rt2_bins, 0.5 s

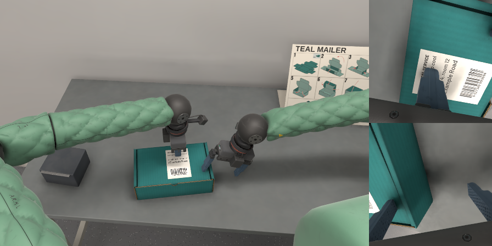R 632 -36 67, 5 37 -93, -10 -92 -37, 110. L 715 92 91, 3 0 -100, -99 11 -3, 0. Base. Camera 69 196 933, 67 -13 -73, -21 -98 -1

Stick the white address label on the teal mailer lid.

0 116 107 189 128 128 128 0 118 137 188 128 129 128 149 128 128 128
